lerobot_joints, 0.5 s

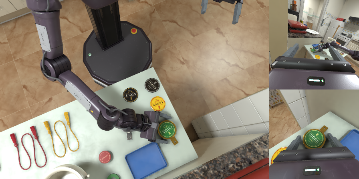R joints 32 25 -30 73 -47 -16 -148, 654 -83 775, 53 60 -60, 75 -66 0, 95. L joints -19 24 49 137 -69 16 -113, 417 244 1058, 72 -69 -7, -67 -71 20, 110. Torso joints 661. Camera 640 -230 1713, -22 12 -97, 51 86 0
{"right_j1.pos": 31.9, "right_j2.pos": 24.9, "right_j3.pos": -29.7, "right_j4.pos": 72.8, "right_j5.pos": -46.7, "right_j6.pos": -16.3, "right_j7.pos": -148.1, "right_grip.pos": 86, "left_j1.pos": -19.0, "left_j2.pos": 24.3, "left_j3.pos": 49.4, "left_j4.pos": 137.4, "left_j5.pos": -69.2, "left_j6.pos": 15.9, "left_j7.pos": -112.7, "left_grip.pos": 100, "t1.pos": 660.8}

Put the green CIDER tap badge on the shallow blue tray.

{"right_j1.pos": 31.9, "right_j2.pos": 24.8, "right_j3.pos": -29.8, "right_j4.pos": 72.5, "right_j5.pos": -46.5, "right_j6.pos": -16.3, "right_j7.pos": -148.3, "right_grip.pos": 64, "left_j1.pos": -18.8, "left_j2.pos": 24.4, "left_j3.pos": 49.3, "left_j4.pos": 137.3, "left_j5.pos": -69.1, "left_j6.pos": 15.8, "left_j7.pos": -112.6, "left_grip.pos": 100, "t1.pos": 660.5}
